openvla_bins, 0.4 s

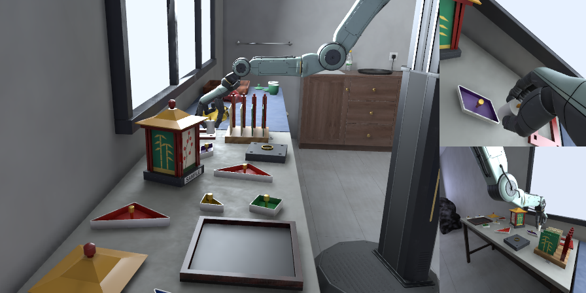R -37 -93 1627, 0 95 30, -99 -4 12, 28, tips 20 33 148, 31 79 150, 8 80 149, -13 52 68. Base. Camera 515, 0 -95 -30

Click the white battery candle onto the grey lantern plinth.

128 128 128 128 128 128 29 128 128 128 128 128 128 128 128 128 128 128 128 94 128 128
